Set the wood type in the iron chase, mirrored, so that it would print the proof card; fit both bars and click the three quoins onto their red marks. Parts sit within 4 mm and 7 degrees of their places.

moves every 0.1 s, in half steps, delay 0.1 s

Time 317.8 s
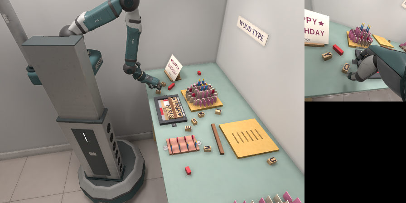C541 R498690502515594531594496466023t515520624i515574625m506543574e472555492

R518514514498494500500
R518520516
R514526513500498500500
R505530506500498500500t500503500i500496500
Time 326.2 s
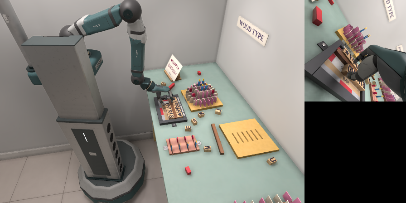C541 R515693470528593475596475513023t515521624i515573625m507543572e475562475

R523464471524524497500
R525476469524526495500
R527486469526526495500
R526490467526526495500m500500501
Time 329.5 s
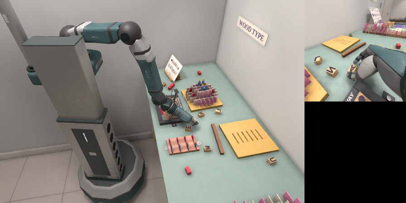C541 R549697434564572528544497410020t515523624i515571625m507544574e474580455

R500502498t500499500i500501500m500500501
R500502500t501506499i501494499m500500499
Rt501512497i502487497m500500497
R500502500497496506500t501517496i502483496
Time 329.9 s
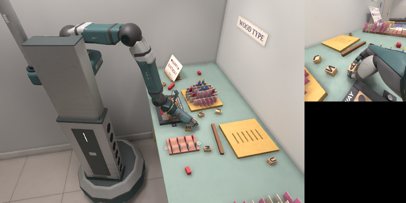C541 R549698434564572528543497410017t515524624i515569625m506543574e474581455

R502500500493492513500t501515496i502486496m500500497
R502498500488486519500t500513497i501488497m500500497
R504498502485482524500t500510498i501490498m500500497
R506498501483478526500t500508498i501492498m500500497
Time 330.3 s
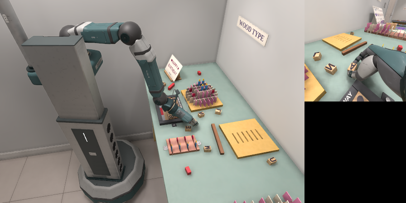C541 R549699434556578528549496413015t516526624i516568625m506544570e474579455

R506498501483476526500t500506499i501494499m500500497
R504498502483476524500t500504499i500496499m500500497
R504500502482474522500t500502500i500497500m500501498
R506498501480474520500i500498500m500501500
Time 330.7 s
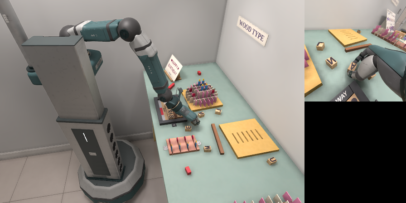C541 R550699434536590525563496423016t516525624i516568625m507544566e473575456

R504498502482472518500t499501500m500500502
R504498504482472516500i500499500m500500503
R504498504481472514500t500501500m500499503
R504498504479470512500m500500503
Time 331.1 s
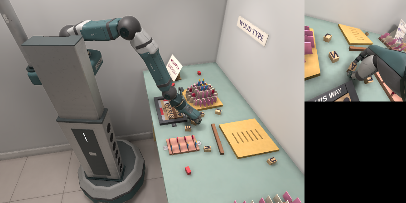C541 R550699434518597517578496438017t515525624i515569625m507544567e473574457

R502500504479470512500m500500503
R502502504479470512500i500499500
R502500504479470510500t500501500m500500502
R502500504479470508500
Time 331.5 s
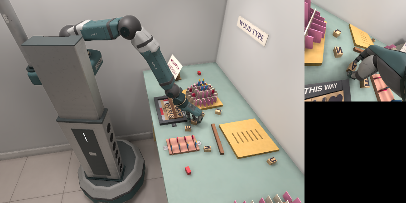C541 R550699434507600504590496457017t515524624i515569626m507544570e474574458

R501500506479472506500
R501500506479472506500t500502500i500498499
R500500504478472504500m500500501
R500502504480474502500
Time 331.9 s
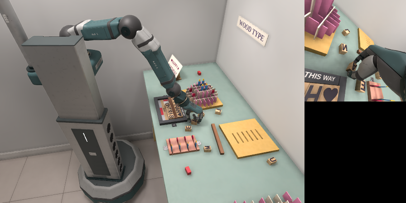C541 R550699435502599490598496478017t515524624i515569626m507544571e474574459

R498502504484480502500
R500500502492490501500
hold
R500500500500500500500
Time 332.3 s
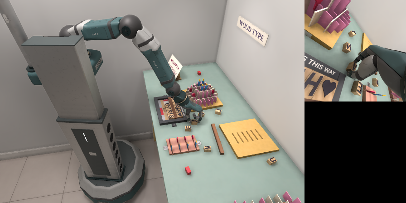C541 R550699435503598478600496493017t515525625i515569625m507544572e475574460

Rt500503500i500497500
Rt501509498i501491498m500500499
Rt501515496i502485496m500500497
Rt501519495i502481495
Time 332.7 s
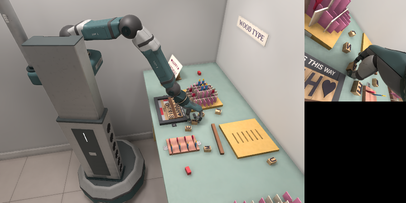C541 R550699435502598478600496493016t515525625i515568625m507544572e475574460

R500498500t501518495m500500497
R500486502m500500497
R498472502504504502500m500500497
R495466507510512503500m500500497
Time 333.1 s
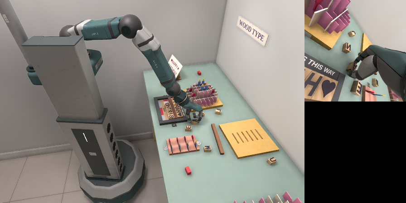C541 R550698435503598478600496493015t515526624i515567625m507544568e474573460

R493468511517518504500
R491476513521524506500m500500497
R491484513523526505500
R491486513523526505500
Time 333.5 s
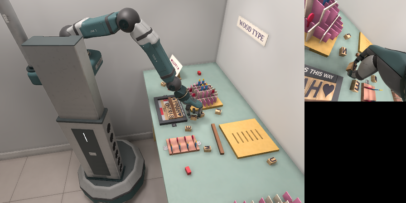C541 R549692437498599490598500481015t515526624i515567625m507544565e473567461

R489490513521526506500m500501499
R489492513521526506500
R489492513521528506500
R489492511521528508500
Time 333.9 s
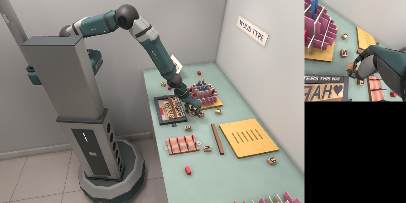C541 R547690441494600507592508463015t515526624i515567625m507544563e472564461

R487494512519528508500
R489494513519528506500
R489496513517528506500
R491496511513522507500
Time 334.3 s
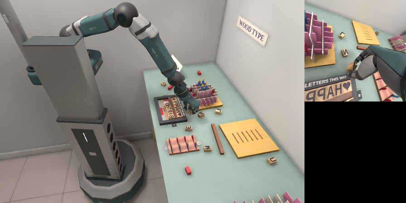C541 R544688444492597523582519446015t515526624i515567625m507545563e471562462

R493498507509516505500
R496498502504508504500
R498500500502504502500
hold
